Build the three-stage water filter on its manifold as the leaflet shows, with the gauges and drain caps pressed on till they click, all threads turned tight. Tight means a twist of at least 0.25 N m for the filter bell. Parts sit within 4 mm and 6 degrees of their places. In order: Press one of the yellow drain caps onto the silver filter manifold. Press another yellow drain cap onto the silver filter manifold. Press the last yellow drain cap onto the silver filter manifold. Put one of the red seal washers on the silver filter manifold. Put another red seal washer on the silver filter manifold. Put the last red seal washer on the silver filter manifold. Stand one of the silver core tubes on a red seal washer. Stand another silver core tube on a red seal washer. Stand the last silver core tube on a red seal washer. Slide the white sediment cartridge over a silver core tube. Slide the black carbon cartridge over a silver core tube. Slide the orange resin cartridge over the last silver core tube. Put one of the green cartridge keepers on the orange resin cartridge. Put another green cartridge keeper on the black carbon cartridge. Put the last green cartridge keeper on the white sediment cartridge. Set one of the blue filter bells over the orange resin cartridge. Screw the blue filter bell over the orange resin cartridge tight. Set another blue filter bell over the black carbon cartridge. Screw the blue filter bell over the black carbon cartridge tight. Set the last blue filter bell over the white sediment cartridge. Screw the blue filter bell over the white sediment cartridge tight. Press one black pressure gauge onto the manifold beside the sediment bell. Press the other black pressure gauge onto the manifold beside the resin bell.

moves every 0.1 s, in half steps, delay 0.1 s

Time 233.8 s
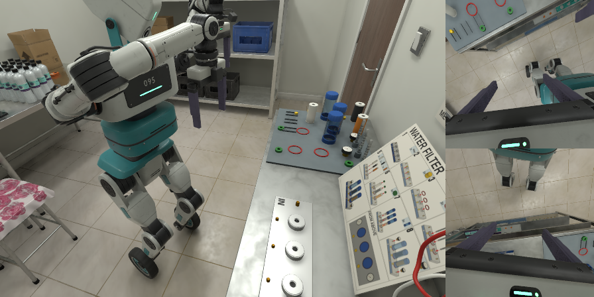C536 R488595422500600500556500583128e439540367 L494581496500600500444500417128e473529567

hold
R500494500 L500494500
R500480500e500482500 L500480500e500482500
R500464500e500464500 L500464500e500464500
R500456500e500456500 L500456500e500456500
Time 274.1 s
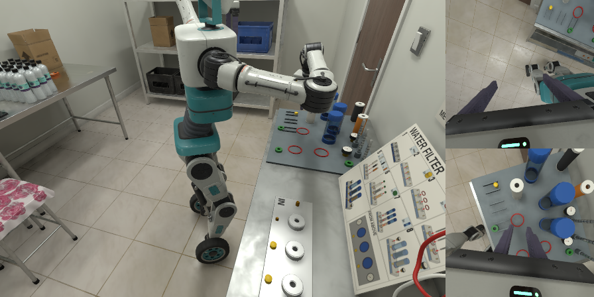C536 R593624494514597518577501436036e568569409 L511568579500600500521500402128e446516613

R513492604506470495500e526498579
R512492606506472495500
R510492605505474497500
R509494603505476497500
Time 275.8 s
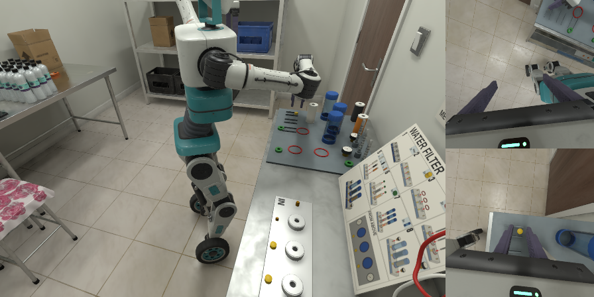C536 R597645540509595528594500467036e571579448 L511568579500600500521500402128e446516613

R507528498
R505536497
R501538498
R500532500
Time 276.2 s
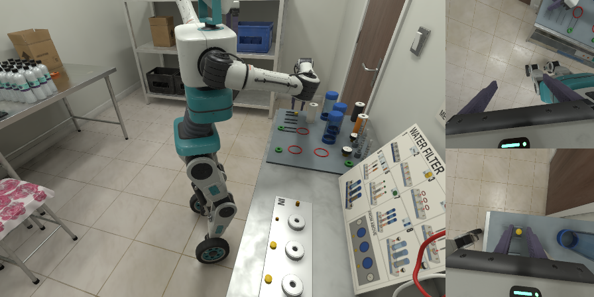C536 R598650539509596528594500467036e570581448 L511568579500600500521500402128e446516613

R499522502
R499512502
R500504500
hold
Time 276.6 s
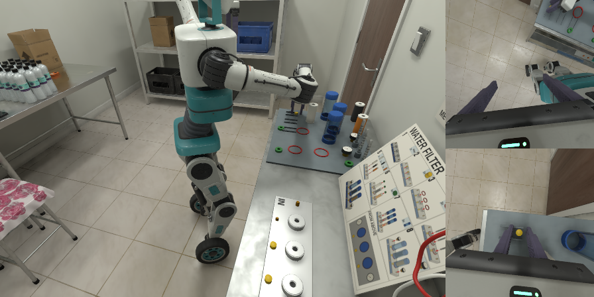C536 R598655539509595528594501467036e570584449 L511568579500600500521500402128e446516613

R500504500498500499464
hold
hold
hold
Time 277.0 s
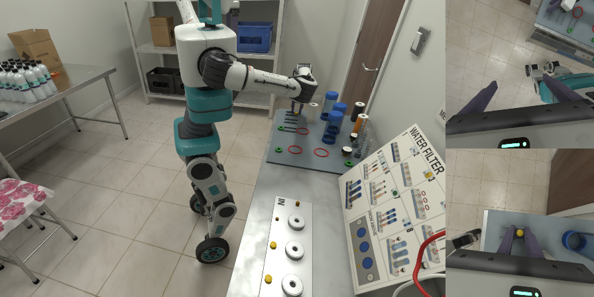C536 R597655540509596528595500467018e570584449 L511568579500600500521500402128e446516613

hold
hold
R505500497
R504486495
R500466487
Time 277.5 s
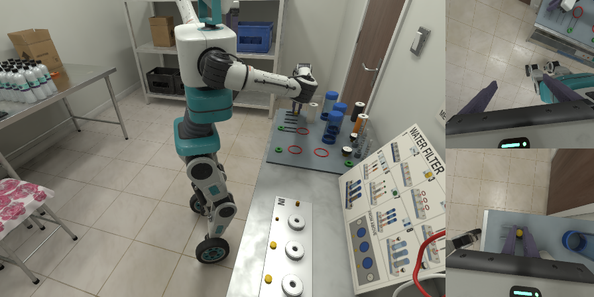C536 R598655539509596528594500467017e570584449 L511568579500600500521500402128e446516613

R486454462500498500500
R476456434500494500500
R471464414501490502500
R467474402499488502500
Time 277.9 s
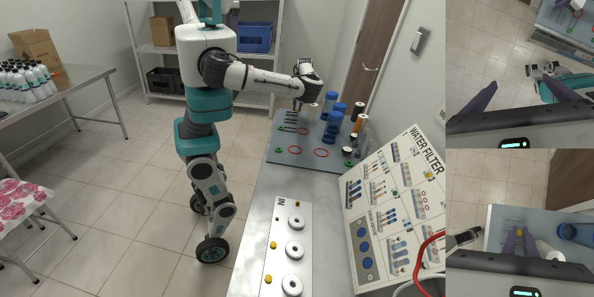C536 R594646529510595528595499470017e571579434 L511568579500600500521500402128e446516613

R465482400499486502500
R463488399499484502500
R463492399499484502500
R463494399498484501500
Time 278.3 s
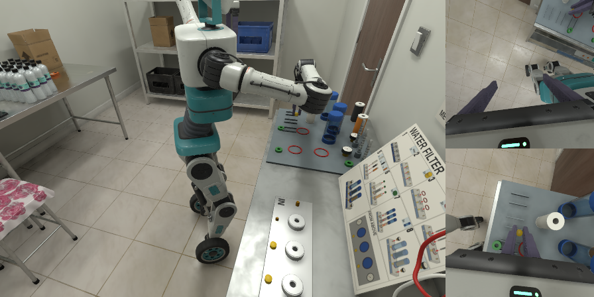C536 R588642510507595530598499478017e569578416 L511568579500600500521500402128e446516613

R463494399498482501500
R464494397499482502500
R464496397499482502500
R464496397498482501500
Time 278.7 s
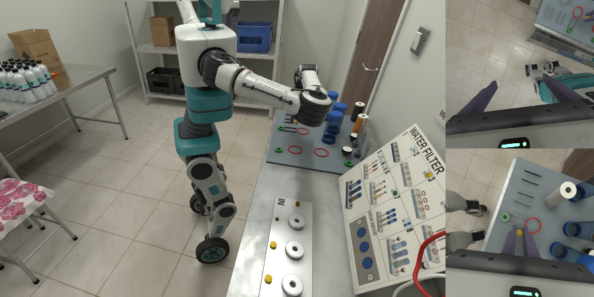C536 R580640488504595530600499491017e559576395 L511568579500600500521500402128e446516613

R463494399498480501500
R463494399499480502500
R463496399499480502500
R462496397499480502500
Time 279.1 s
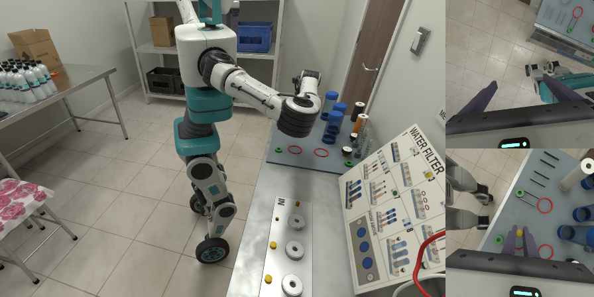C536 R573639466499595530600499505017e543572377 L511568579500600500521500402128e446516613

R464494397499480502500
R463494399498482501500
R463496399498482501500
R466496398499480502500
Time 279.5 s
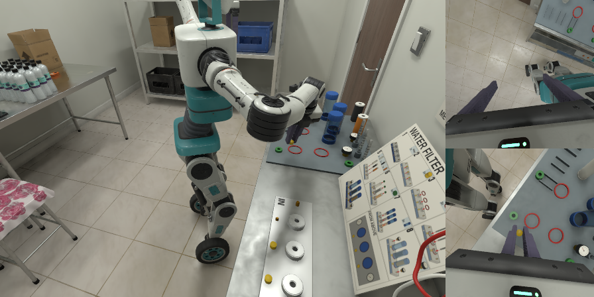C536 R564638441494595529598500521017e517563363 L511568579500600500521500402128e446516613

R466494398499480502500
R463496399498482501500e418478488
R463496399498482499500
R466496398500482500500
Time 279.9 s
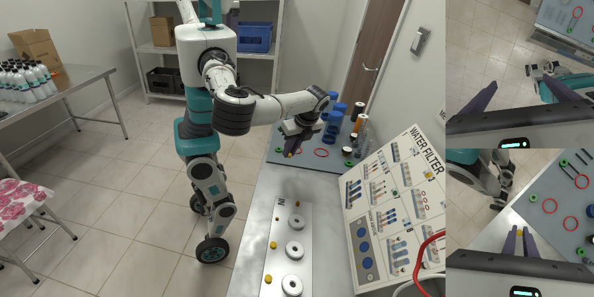C536 R557637421490595528594500533017e503558360 L511568579500600500521500402128e446516613

R463498399499482502500
R465498400498482501500
R466498398498484501500
R464498397499484502500e458494506
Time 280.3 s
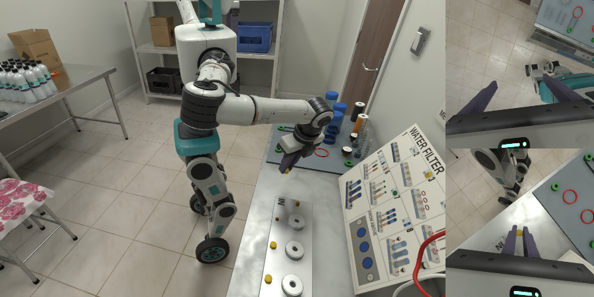C536 R549636399487595527589500545017e488553361 L511568579500600500521500402128e446516613

R463500399498484499500
R467504400498486499500
R469506407498488501500
R474508421498492501500
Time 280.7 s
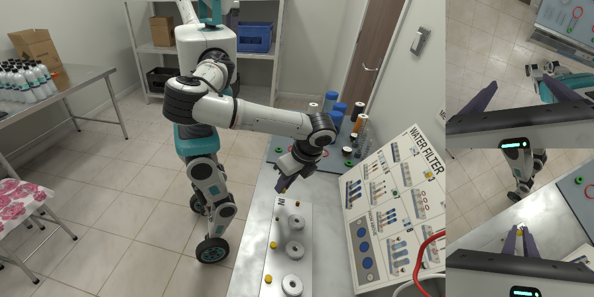C536 R542636377484595525584500555017e480552362 L511568579500600500521500402128e446517613

R481514446498496499500
R488518469
R496512486
hold
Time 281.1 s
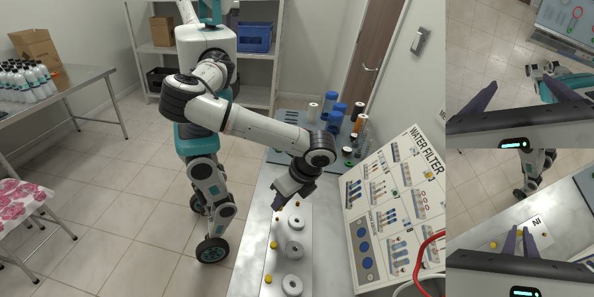C536 R537639364483595525582500558017e479551363 L511568579500600500521500402128e446517613

hold
hold
hold
R497512503
R496524505
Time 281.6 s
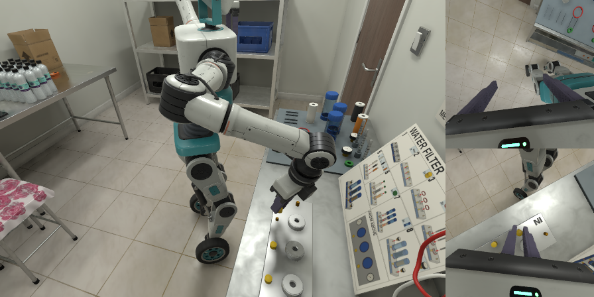C536 R537639364483596524582500558017e479551363 L511568579500600500521500402128e446516613

R497534503e509510497
R500540500e512514495
R500536500
R500528500
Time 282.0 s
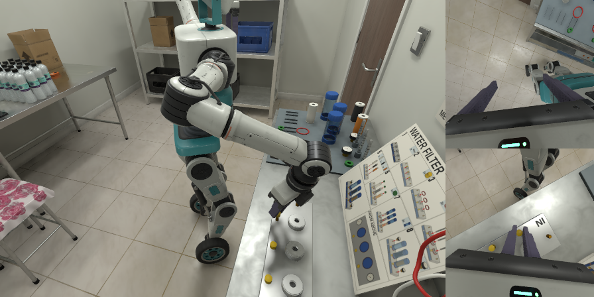C536 R537646364483595524582500558017e481553362 L511568579500600500521500402128e446516613

R500522500
R499520502
R499516502
hold
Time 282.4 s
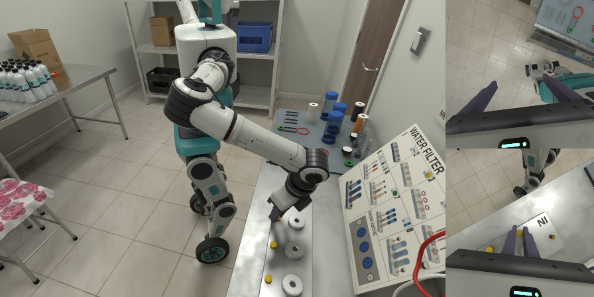C536 R537650364483596524582500558017e482553362 L511568579500600500521500402128e446516613

hold
R499506502
R499496502
R499494502
hold
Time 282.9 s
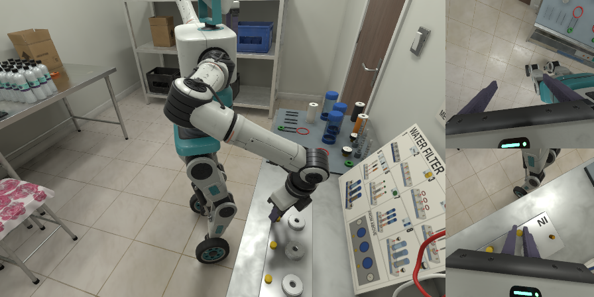C536 R537650364483596524582500558017e482553362 L511568579500600500521500402128e446516613

hold
hold
R499492502502498501513
hold
R499492502500500500500
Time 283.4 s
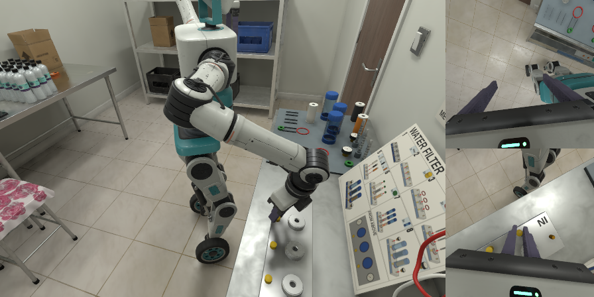C536 R537650364483595524581500558017e482553362 L511568578500600500521500402128e446516613

hold
R500496500
hold
R500498500
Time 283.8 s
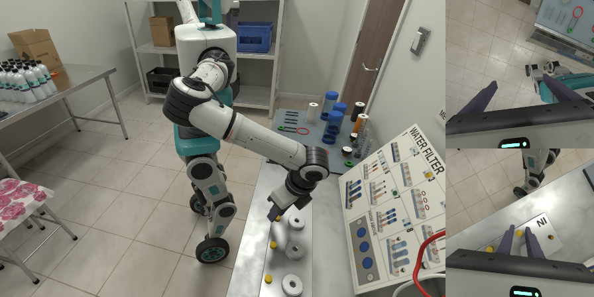C536 R537649364483596524581500558030e482553362 L511568579500600500521500402128e446516613

R500478500
R503460505
R518452524500506500500
R535452544498514499540e500502500
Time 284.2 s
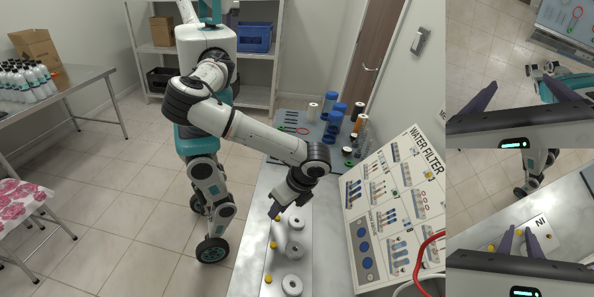C536 R537644365483596524581500558030e480552362 L511568579500600500521500402128e446516613

R548468562496524499540e511506497
R555486575495532496540e516506496
R552496576495534496540
R548500571494536498531
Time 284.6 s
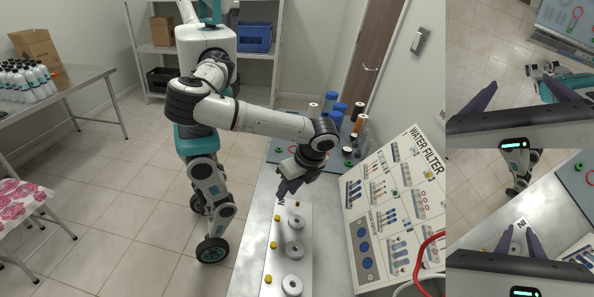C536 R548637379489597523591500541057e483553362 L511568579500600500521500402128e446516613

R544500568494536498500
R541500566495536496500
R537500565494536498500
R533502564494536498500
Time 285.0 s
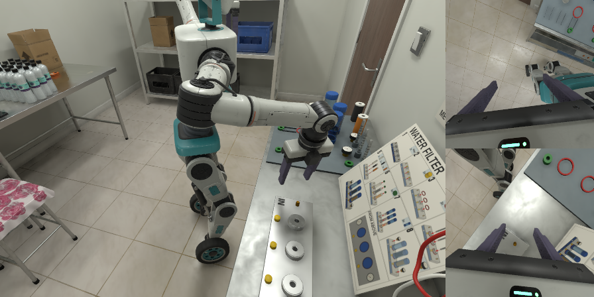C536 R557637394497598520599500515078e491554361 L511568579500600500521500402128e446516613

R533502564494536498500
R529502563494536500500
R527502562494536500500
R527502564493536502500
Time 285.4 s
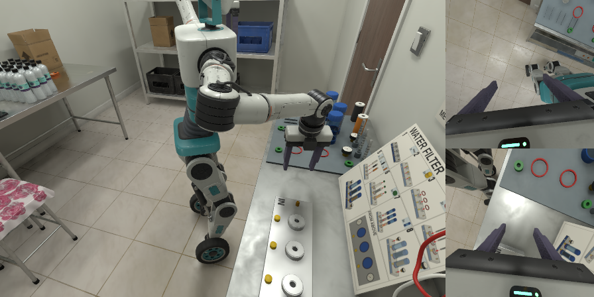C536 R564638408501599515599500488078e501557360 L511568579500600500521500402128e446516613

R525502564493536502500
R524502566493536502500
R521502569493536502500
R521504571495534503500
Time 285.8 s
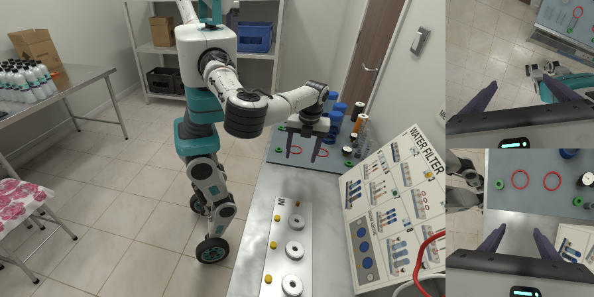C536 R569638421503600509593501465078e514562362 L511568579500600500521500402128e446516613

R519504575495534503500e588528535
R518504579495536503500
R517506584495536503500
R513510588494534505500
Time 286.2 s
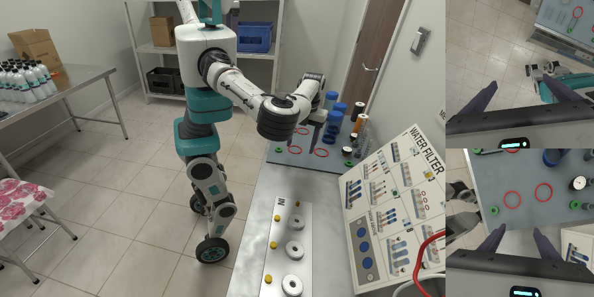C536 R573639440502600503579500438078e538570373 L511568579500600500521500402128e446516613

R511514583497528503500
R507520573497520503500
R504526543499512502500
R502528513
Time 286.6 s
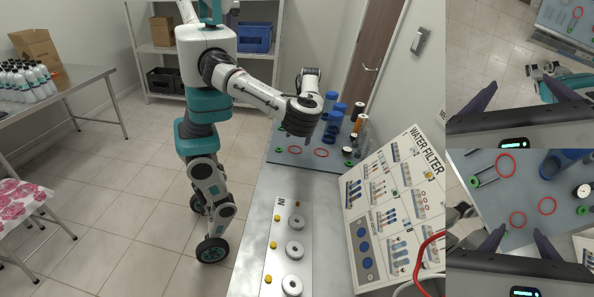C536 R575642455500600500567500425078e551575384 L511568579500600500521500402128e446516613

R498520499
hold
R500500500
hold
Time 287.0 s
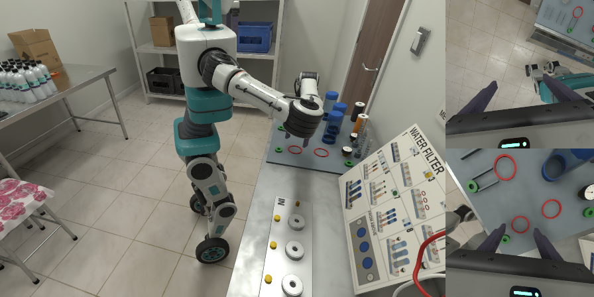C536 R575646457499600500565500424078e551577386 L511568579500600500521500402128e446516613

R501502498
R502514499
R502526499
R502536501
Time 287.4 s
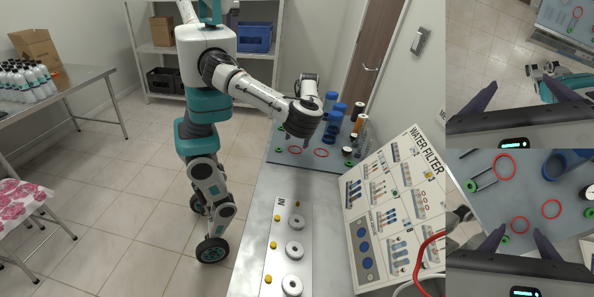C536 R576648457499600500565500424078e551578386 L511568579500600500521500402128e446516613

R500538500
R500532500
R500524500
hold
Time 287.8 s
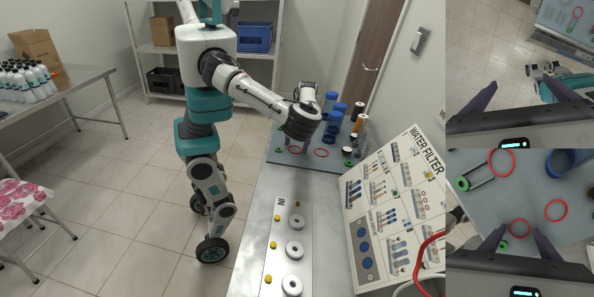C536 R576656457499600500565501424078e551581386 L511568579500600500521500402128e446516613

hold
R500500500
R500500500500500500460
R500500500500500500460
R500500500500500500460
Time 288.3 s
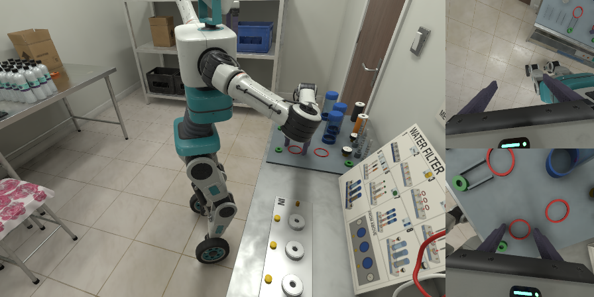C536 R576656457500600500565500424078e551581386 L511568579500600500521500402128e446516613

R500500500500500500460
R500500500500500500490
R500500500500500500490
R501490498500500500490
R499472496
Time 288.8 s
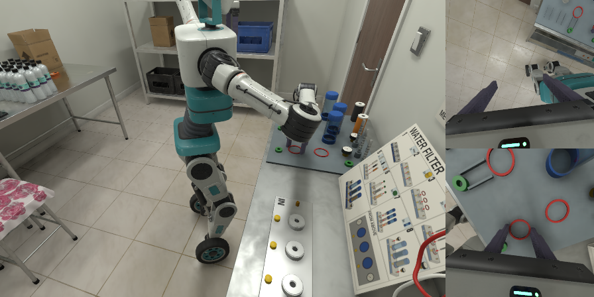C536 R576656457500600500565500424059e551581386 L511568579500600500521500402128e446516613

R494458479e489472480
R486452450
R481456423
R476466407
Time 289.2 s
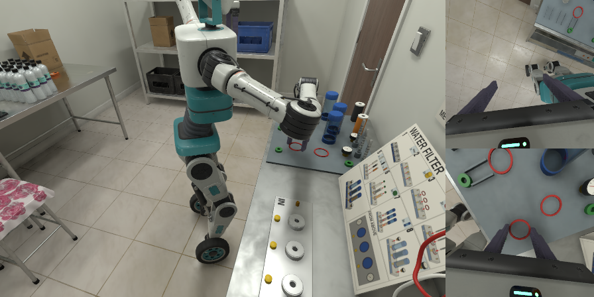C536 R575648451500600500565500424059e547576381 L511568579500600500521500402128e446516613

R473476402499502502500
R474482400
R474486398498502499500
R472488398498502499500
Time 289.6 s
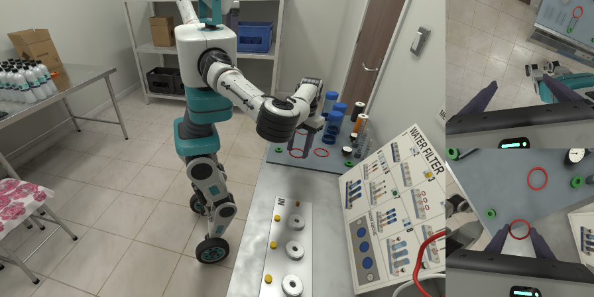C536 R569642430500600501565501424059e528568367 L511568579500600500521500402128e446516613

R472490400
R474492398499502502500
R474494398500504500500
R472494398498504499500e415470498
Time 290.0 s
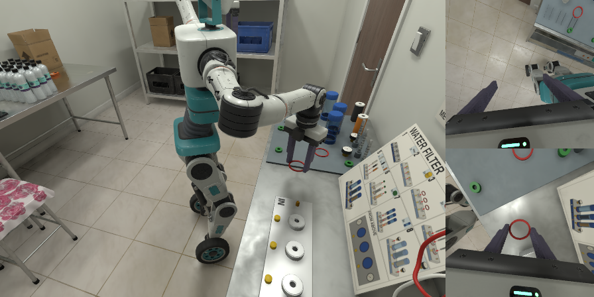C536 R563640408500600500564500423059e506559361 L511568579500600500521500402128e446516613

R472494398e422478502
R472496398499502502500e434480505
R474498398e441478508
R474498398498502499500e453486509
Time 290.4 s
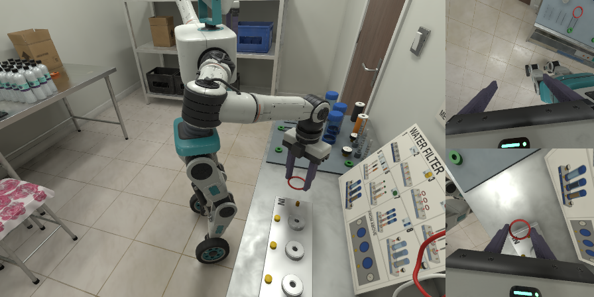C536 R557639385500600500562501422059e489553361 L511568579500600500521500402128e446516613

R472496398498502499500e460488509
R472496398498502499500e464492508
R472498398498502499500
R475500396498502499500
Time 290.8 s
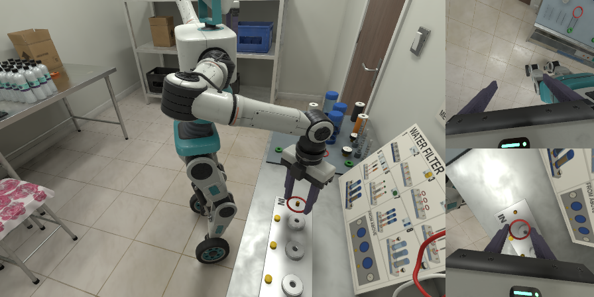C536 R551638360500600500561500421059e478550363 L511568579500600500521500402128e446516613

R472502398499502502500
R472502398498502501500
R472502398498502499500e503514497
R474506398498502499500
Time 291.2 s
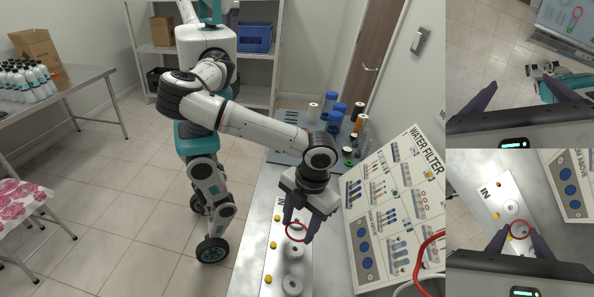C536 R545639337500600500559500420059e478551363 L511568579500600500521500402128e446516613

R476510405
R478514414498502501500
R482520434
R491524462
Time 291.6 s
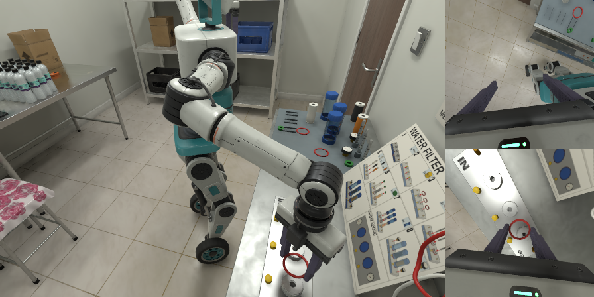C536 R540640319500600501558501419059e482553362 L511568579500600500521500402128e446516613

R497520482
hold
hold
hold
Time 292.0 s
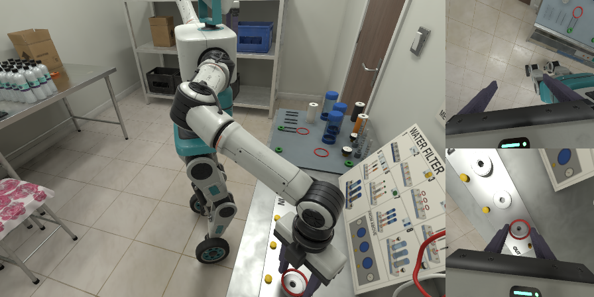C536 R539644314500600500558500419059e485555361 L511568579500600500521500402128e446516613

R498504501
R496508501
R496506501
hold
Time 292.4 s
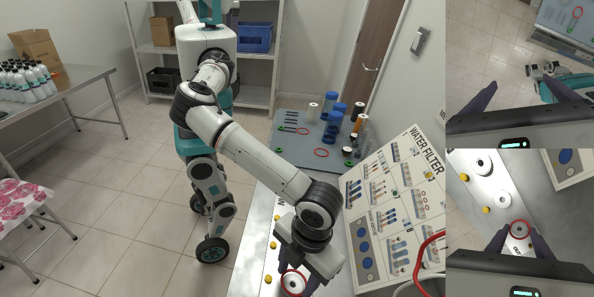C536 R538645314499600500558500419059e484555361 L511568579500600500521500402128e446516613

hold
hold
R502508501
R500516500
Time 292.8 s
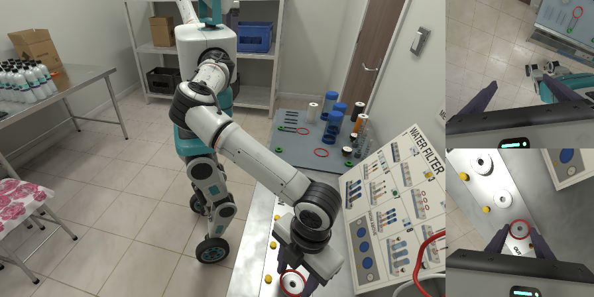C536 R538646314499600500558500419059e484555361 L511568579500600500521500402128e446516613

R500518500
R500518500
R500518500
R500516500
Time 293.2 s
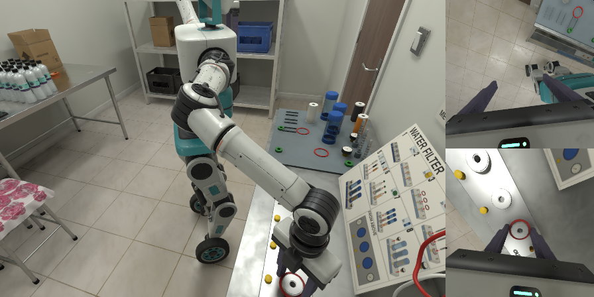C536 R538650314499600500558500419059e486556361 L511568579500600500521500402128e446516613

R500510500
hold
hold
R500502500500500500513
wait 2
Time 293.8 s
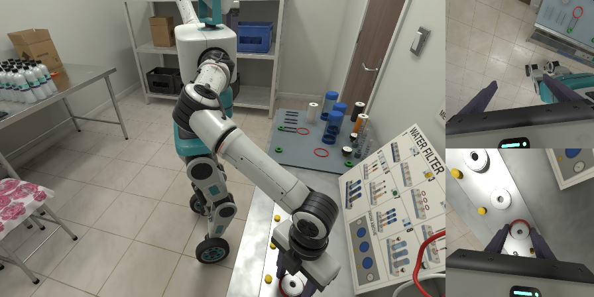C536 R538651314499600500558500419059e486556361 L511568579500600500521500402128e446516613

hold
hold
R500500500
R502488501e491504502
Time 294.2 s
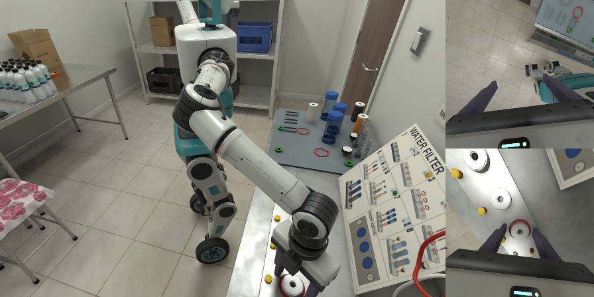C536 R538651314499600500558500419072e486556361 L511568579500600500521500402128e446516613

R503466505
R510448522
R521440548
R535446573
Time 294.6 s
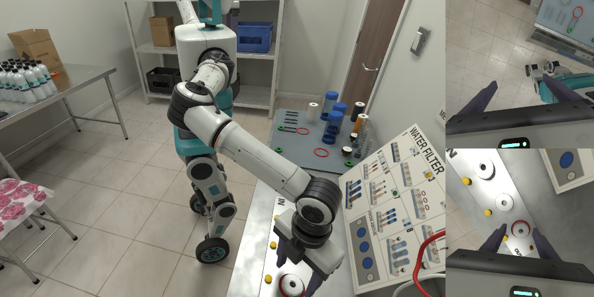C536 R540643318500600500558500419072e483555361 L511568579500600500521500402128e446516613

R541460585
R545476593502502501505e498494501
R546486597e504500499
R546492597e513498498
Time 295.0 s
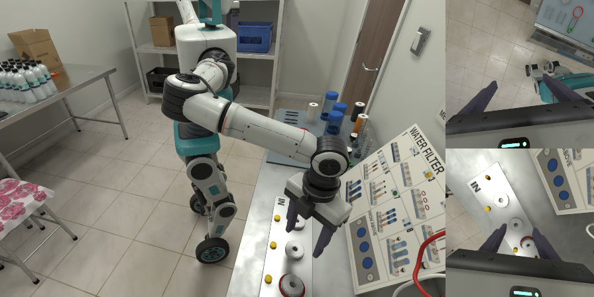C536 R549635337499600499558500418074e480551363 L511568579500600500521500402128e446516613

R546496597e520502496
R546498597e529506494
R546502597e533510493
R547504595502502499500e542512494
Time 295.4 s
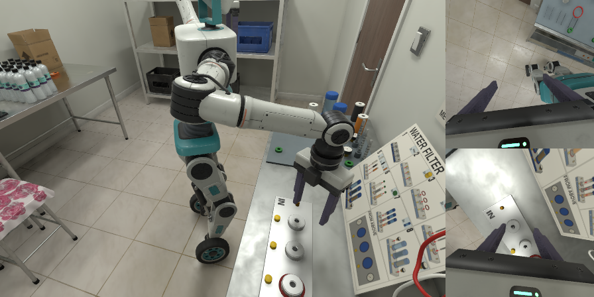C536 R559634358499600499558500418077e485551362 L511568579500600500521500402128e446516613

R548506598e548518493
R546508597
R546508597500500500500
R547508595
